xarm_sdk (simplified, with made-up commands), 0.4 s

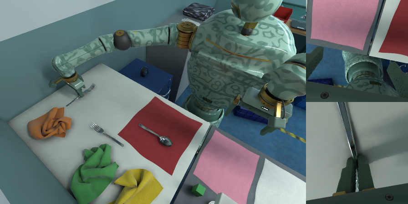R 579 -603 792, 0 1 -100, -2 -100 -1, 7. L 394 143 1002, 0 0 -100, -2 -100 0, 110. Base. Camera 773 7 1405, -51 -32 -79, -57 82 4
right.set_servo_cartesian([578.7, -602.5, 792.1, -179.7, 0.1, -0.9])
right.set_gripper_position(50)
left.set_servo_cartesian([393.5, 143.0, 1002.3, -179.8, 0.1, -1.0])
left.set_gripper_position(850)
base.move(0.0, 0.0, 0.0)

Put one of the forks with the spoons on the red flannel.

right.set_servo_cartesian([577.5, -596.7, 814.3, -179.7, 0.1, -0.4])
right.set_gripper_position(36)
left.set_servo_cartesian([393.5, 142.9, 1002.4, -179.8, 0.1, -1.0])
base.move(0.1, -0.1, 0.0)
